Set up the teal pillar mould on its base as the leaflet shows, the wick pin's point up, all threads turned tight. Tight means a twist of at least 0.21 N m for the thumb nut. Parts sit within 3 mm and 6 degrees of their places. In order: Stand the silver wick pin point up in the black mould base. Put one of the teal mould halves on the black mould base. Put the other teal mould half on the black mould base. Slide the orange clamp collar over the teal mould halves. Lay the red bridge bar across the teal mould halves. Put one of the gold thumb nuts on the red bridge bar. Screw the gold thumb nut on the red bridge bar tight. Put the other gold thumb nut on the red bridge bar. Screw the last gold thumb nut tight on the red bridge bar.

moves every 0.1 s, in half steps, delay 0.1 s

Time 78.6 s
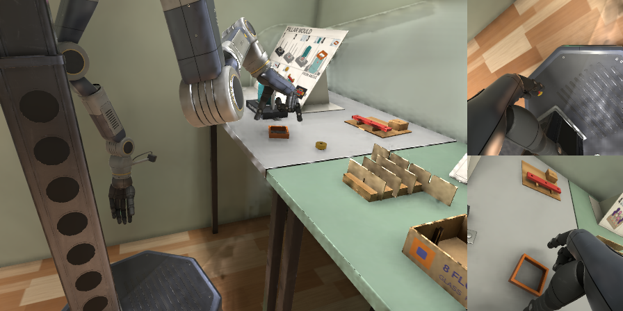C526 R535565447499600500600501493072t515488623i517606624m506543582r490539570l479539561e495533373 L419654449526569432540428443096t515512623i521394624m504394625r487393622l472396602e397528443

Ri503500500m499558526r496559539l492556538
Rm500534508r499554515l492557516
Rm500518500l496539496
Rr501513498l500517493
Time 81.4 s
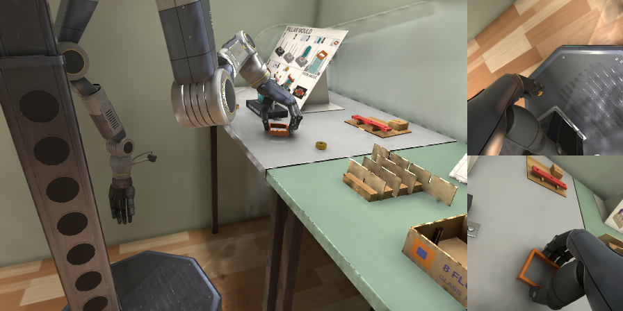C526 R536571447500600499600500494049t516516624i521580625m504580625r487580622l472577609e492534372 L419654449526569432540428443096t515512623i521394624m504394625r487393622l472396602e397528443

R499412502500494500500e547488509
R497406512500490500500e566480524
R496408531500488500500t500528493e580472542
R494424555500486500500e581464562
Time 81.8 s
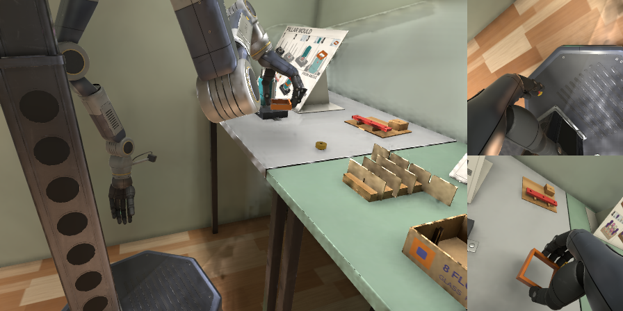C526 R536552449501600500600499500049t516516624i521580625m504580625r488580622l472577609e502531375 L419654449526569432540428443096t515512623i521394624m504394625r487393622l472396602e397528443

R493440576500484500500e570458577
R491450586498484499500e555454585
R489452590500484500500e542452586
R490454592500484500500t499527494m501492498
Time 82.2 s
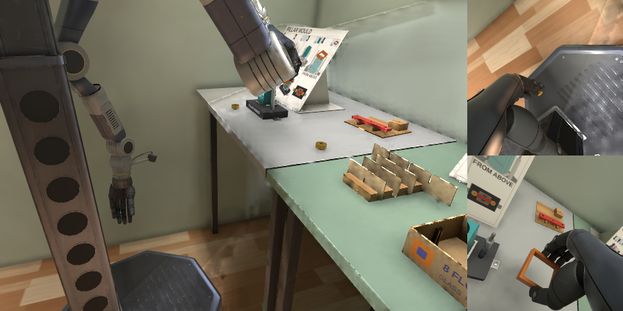C526 R534539466501600499599499512049t516516624i521580626m504580625r488580622l472577609e518522391 L419654449526569432540428443096t515512623i521394624m504394625r487393622l472396602e397528443

R491456591500484500500
R492456589502484501500
R492462589503484499500t499525495i500486498r500496500
R492492584501482498500t500524495m500493498
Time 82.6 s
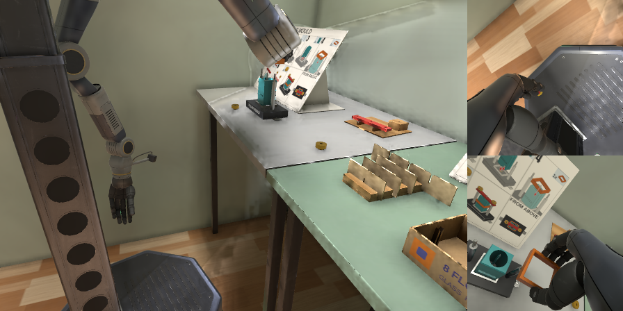C526 R532529487501600499597499524049t515516624i521580626m504580625r488580622l472577609e523511409 L419654449526569432540428443096t515512623i521394624m504394625r487393622l472396602e397528443

R493524572501482498500t500524495i500487498e495478535
R496544542503488499500
R500548515503492499500t500526495i500486498
R500532500t501528494i500485498m500492499
